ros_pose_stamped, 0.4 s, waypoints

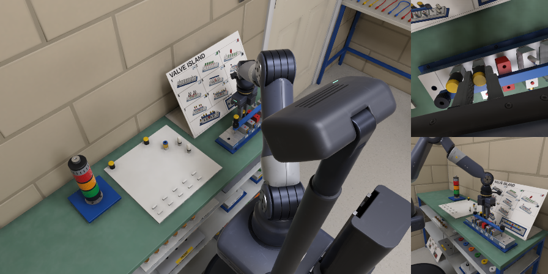R 463 -310 890, 0 -1 -100, 2 -100 1, 21. Base. Camera -132 506 1904, 46 -46 -76, -71 -71 0
pose: {position: {x: 0.4634, y: -0.3104, z: 0.8903}, orientation: {x: 1.000, y: 0.012, z: 0.002, w: 0.005}}
gripper: {position: 0.0209}
base: {forward: 0.0000, left: 0.0000, turn_left: 0.000}

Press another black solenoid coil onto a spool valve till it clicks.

pose: {position: {x: 0.4629, y: -0.3101, z: 0.8919}, orientation: {x: 1.000, y: 0.012, z: -0.001, w: 0.002}}
gripper: {position: 0.0359}
